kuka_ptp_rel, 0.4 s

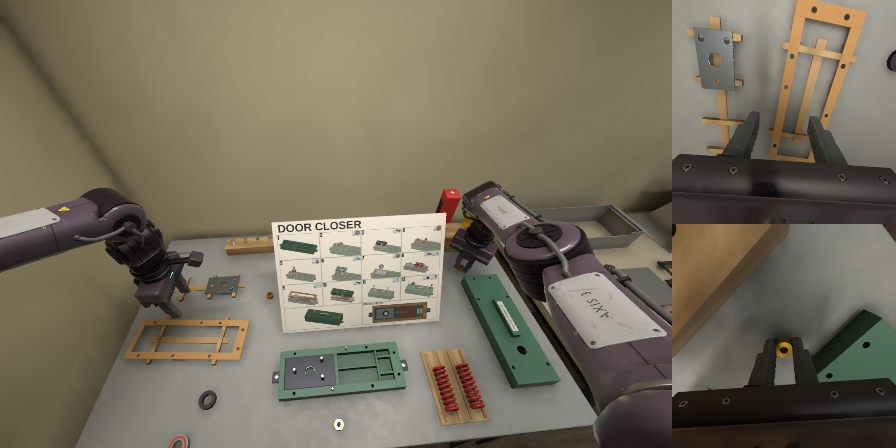R joints 74 23 -124 14 -61 33 -40, 604 -438 25, 0 0 -100, -71 -71 0, 17. L joints 100 56 -120 92 -68 4 36, 494 337 124, 0 1 -100, -100 0 0, 53. Torso joints 842. Base. Head -5 45. Camera 140 -7 705, 71 -6 -70, -8 -100 0

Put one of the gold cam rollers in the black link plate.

R: PTP_REL {A1 0.58, A2 0.54, A3 2.37, A4 0.48, A5 -1.73, A6 -2.05, A7 -1.72}
R: GRIP(0.0)
L: PTP_REL {A1 0.19, A2 0.27, A3 0.74, A4 0.14, A5 -0.93, A6 0.07, A7 -0.15}
SET_torso({t1 35.7})
